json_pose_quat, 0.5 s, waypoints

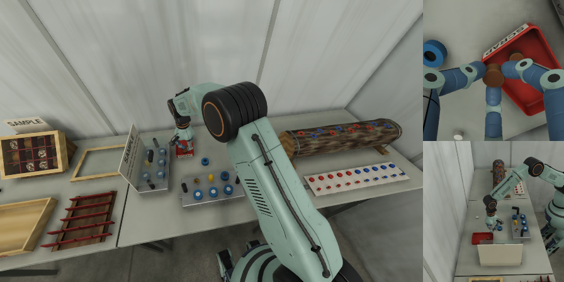R 553 189 912, -2 0 -100, 96 29 -2, 19, tips 0 -17 146, 15 9 146, -15 9 146. Base. Camera 48 190 1519, 63 -17 -75, -25 -97 0
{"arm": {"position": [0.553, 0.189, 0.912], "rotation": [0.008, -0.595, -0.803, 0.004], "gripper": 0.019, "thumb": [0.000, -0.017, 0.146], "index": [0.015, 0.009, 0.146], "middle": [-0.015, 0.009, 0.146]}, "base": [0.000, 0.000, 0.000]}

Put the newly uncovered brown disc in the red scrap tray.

{"arm": {"position": [0.640, 0.194, 0.901], "rotation": [0.005, -0.620, -0.785, 0.001], "gripper": 0.004, "thumb": [0.000, -0.011, 0.143], "index": [0.008, 0.005, 0.142], "middle": [-0.008, 0.004, 0.142]}}
